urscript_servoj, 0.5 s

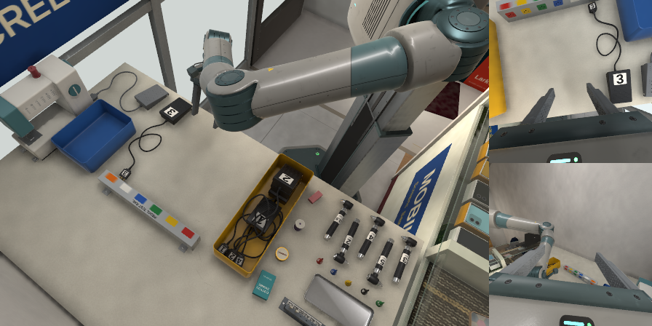R joints 51 32 -15 88 -64 82 -40, 659 -155 528, 3 99 -13, 99 -4 -14, 128. L joints 79 8 -112 97 66 -85 -37, 558 26 112, 19 26 -95, 74 -67 -4, 81. Torso joints 924. Camera 553 672 966, -11 -47 -87, -99 11 6
servoj([0.8835, 0.5578, -0.2656, 1.5315, -1.1110, 1.4366, -0.7065]) # right
rq_move(0) # right
servoj([1.3850, 0.1483, -1.9461, 1.6889, 1.1466, -1.4789, -0.6505]) # left
rq_move(93) # left
set_torso([0.924])

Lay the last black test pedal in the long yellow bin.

servoj([0.8811, 0.5572, -0.2657, 1.5333, -1.1117, 1.4353, -0.7074]) # right
servoj([1.3290, -0.1168, -1.9335, 1.1385, 1.1638, -1.3799, -0.9160]) # left
set_torso([0.926])
